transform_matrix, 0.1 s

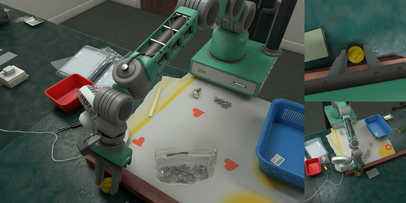R 776 -57 26, 30 1 -95, 4 -100 0, 42. Camera 995 249 681, -60 -41 -69, -56 83 -1
matrix: 0.954 0.037 0.297 0.776 0.035 -0.999 0.014 -0.057 0.297 -0.003 -0.955 0.026; gripper: 0.042

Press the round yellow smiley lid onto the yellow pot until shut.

matrix: 0.955 0.037 0.295 0.776 0.035 -0.999 0.013 -0.057 0.295 -0.003 -0.955 0.023; gripper: 0.057
